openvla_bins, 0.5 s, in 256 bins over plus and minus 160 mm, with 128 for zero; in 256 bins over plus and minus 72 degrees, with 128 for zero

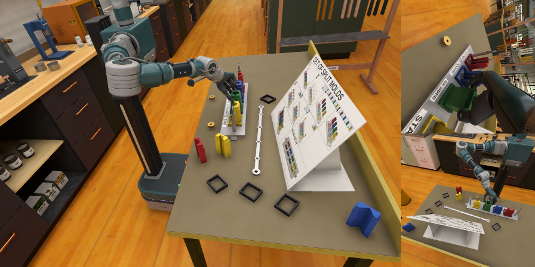R 143 -169 1039, 58 72 37, 21 -58 79, 54, tips 15 12 124, 24 81 125, 6 81 125, -10 42 56, -22 42 51. Base. Camera 1481, -14 -77 -62

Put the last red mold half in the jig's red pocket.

128 125 126 128 128 128 166 128 125 128 128 130 128 128 131 128 128 127 134 128 127 132 128 128 128
